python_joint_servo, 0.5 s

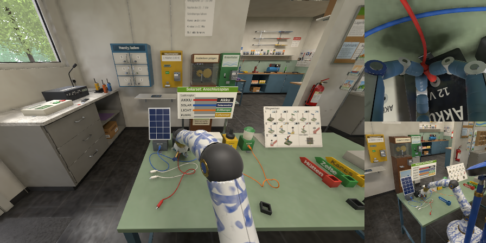R joints -17 29 1 88 -19 32 -3, 677 149 789, 56 0 -83, 69 56 46, 9, tips 0 -12 131, 11 8 133, -11 0 131. Torso joints 273. Base. Camera 32 150 1328, 90 -1 -45, -1 -100 0
arm.servo_j([-0.292, 0.504, 0.016, 1.533, -0.336, 0.562, -0.056])
arm.gripper.move(0.009)
arm.move_thumb(0.000, -0.012, 0.131)
arm.move_index(0.011, 0.008, 0.133)
arm.move_middle(-0.011, 0.000, 0.131)
torso.move(0.273)
base.move(0.000, 0.000, 0.000)

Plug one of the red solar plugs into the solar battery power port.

arm.servo_j([-0.290, 0.512, 0.017, 1.520, -0.336, 0.564, -0.060])
arm.gripper.move(0.000)
arm.move_thumb(0.000, -0.009, 0.129)
arm.move_index(0.001, -0.001, 0.125)
arm.move_middle(-0.002, 0.002, 0.127)
